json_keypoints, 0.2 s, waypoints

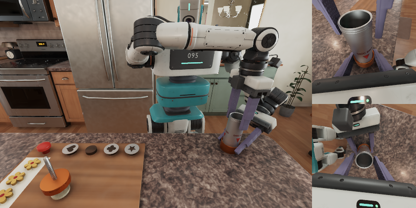R 402 80 128, 0 0 -100, 100 -6 0, 67. L 403 77 21, 23 -76 -60, -96 -29 0, 65. Base. Camera 783 -273 411, -88 15 -45, 17 99 0
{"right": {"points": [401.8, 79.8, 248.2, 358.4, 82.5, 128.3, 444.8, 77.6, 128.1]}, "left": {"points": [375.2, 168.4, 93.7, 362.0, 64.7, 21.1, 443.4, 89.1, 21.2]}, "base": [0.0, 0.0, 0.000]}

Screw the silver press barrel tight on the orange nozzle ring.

{"right": {"points": [401.8, 80.0, 248.8, 362.2, 62.4, 128.8, 441.1, 97.9, 128.7]}, "left": {"points": [375.4, 168.4, 93.6, 366.9, 66.0, 21.0, 438.9, 87.6, 21.0]}}
